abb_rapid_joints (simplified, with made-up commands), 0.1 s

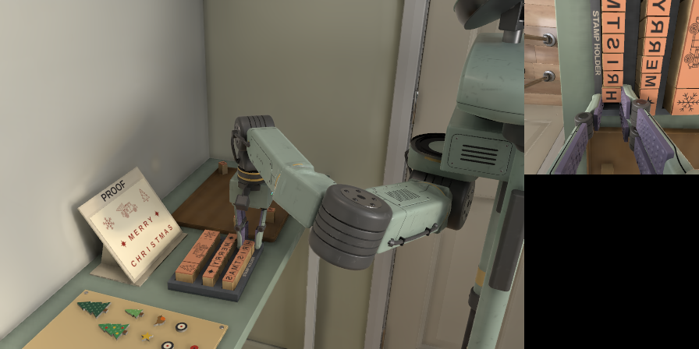R joints -81 104 79 128 74 89 -148, 587 93 42, 4 1 -100, 99 17 4, 21. Torso joints 585. Base. Camera 170 936 633, 38 -82 -42, -91 -42 0
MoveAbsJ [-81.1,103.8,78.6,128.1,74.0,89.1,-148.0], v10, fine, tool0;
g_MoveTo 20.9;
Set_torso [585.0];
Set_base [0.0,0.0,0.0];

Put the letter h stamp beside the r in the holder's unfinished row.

MoveAbsJ [-80.2,103.7,79.4,126.5,72.8,90.0,-147.1], v80, fine, tool0;
g_MoveTo 0.1;
